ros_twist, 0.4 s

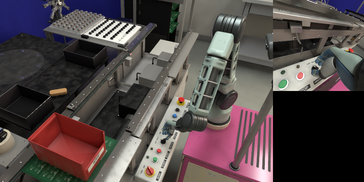R 463 305 778, 22 29 -93, 63 -77 -9, 21, tips 13 22 105, 18 56 106, 3 56 105, -10 57 102, -23 59 92. Camera 308 1012 1687, 31 -69 -66, -91 -42 1

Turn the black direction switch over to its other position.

twist: {linear: {x: 0.011, y: -0.022, z: -0.007}, angular: {x: -0.31, y: 0.10, z: 0.04}}
gripper: {position: 0.021}
thumb: {thumb_x: 0.000, thumb_y: 0.000, thumb_z: 0.000}
index: {index_x: 0.000, index_y: 0.000, index_z: 0.000}
middle: {middle_x: 0.000, middle_y: 0.000, middle_z: 0.000}
ring: {ring_x: 0.000, ring_y: 0.000, ring_z: 0.000}
little: {little_x: 0.000, little_y: 0.000, little_z: 0.000}
